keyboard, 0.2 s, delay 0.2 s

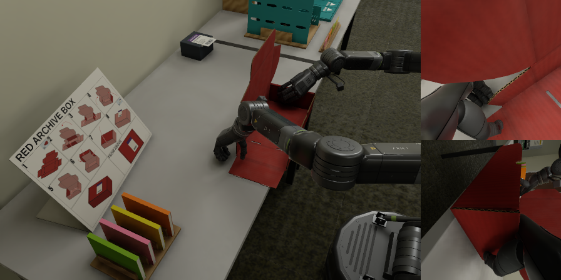R 260 837 1100, -64 70 33, -49 -4 -87, 7, tips 14 36 122, 21 57 123, 4 60 124, -12 61 121, -27 61 109. L 52 847 809, 18 98 -10, 87 -20 -45, 40, tips 15 -20 124, 21 -74 125, 4 -74 126, -12 -75 122, -27 -77 109. Base. Camera 1647, -2 69 72, 100 3 0

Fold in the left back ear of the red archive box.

R> a1 r2 w1 k1 l3 z6 middle 0 -3 0 ring 0 -4 0 little -1 3 0 L> d2 f1 s2
